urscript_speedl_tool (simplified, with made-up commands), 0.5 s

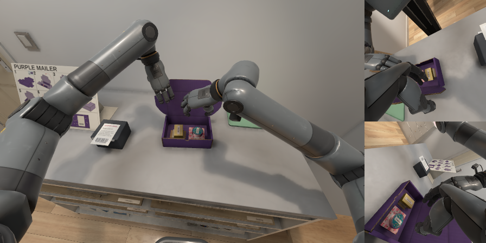R 59 358 402, 7 91 41, -99 1 15, 54, tips 17 12 123, 27 82 125, 6 82 125, -16 82 121. L -93 337 499, 3 89 45, -45 -39 80, 54, tips 17 -12 124, 27 -81 125, 6 -82 125, -16 -82 121. Base. Camera 1387, 0 71 70, 100 0 0

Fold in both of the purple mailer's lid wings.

right: speedl(in_tool([-0.062, -0.060, -0.042, -0.06, -0.09, -0.68]), a=5)
right: rq_move(112)
right: set_thumb([0.000, 0.000, 0.000])
right: set_index([0.000, 0.000, 0.000])
right: set_middle([0.000, 0.000, 0.000])
right: set_ring([0.000, 0.000, 0.000])
left: speedl(in_tool([0.000, 0.000, 0.000, 0.00, 0.00, 0.00]), a=5)
left: rq_move(112)
left: set_thumb([0.000, 0.000, 0.000])
left: set_index([0.000, 0.000, 0.000])
left: set_middle([0.000, 0.000, 0.000])
left: set_ring([0.000, 0.000, 0.000])
set_base([0.000, 0.000, 0.000])
